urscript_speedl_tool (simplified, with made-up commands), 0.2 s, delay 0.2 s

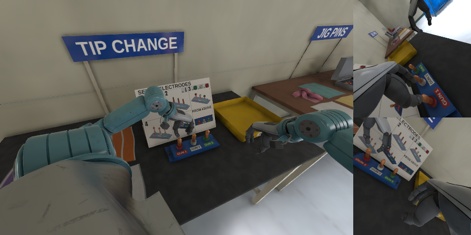R 294 386 310, 0 100 0, -13 0 99, 35, tips 15 22 124, 21 71 125, 4 72 125. L 29 414 400, 0 100 0, -90 0 -43, 35, tips 15 -22 124, 22 -71 126, 4 -72 125. Base. Head 53 39. Camera 544, 0 63 78, 100 0 0

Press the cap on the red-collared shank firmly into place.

right: speedl(in_tool([0.000, 0.000, 0.000, 0.00, 0.00, 0.00]), a=5)
right: rq_move(162)
right: set_thumb([0.000, 0.000, 0.000])
right: set_index([0.000, 0.000, 0.000])
right: set_middle([0.000, 0.000, 0.000])
left: speedl(in_tool([-0.001, 0.005, 0.067, 0.00, 0.00, 0.00]), a=5)
left: rq_move(161)
left: set_thumb([0.000, 0.000, 0.000])
left: set_index([0.000, 0.000, 0.000])
left: set_middle([0.000, 0.000, 0.000])
set_base([0.000, 0.000, 0.00])
set_head([0.00, 0.00])
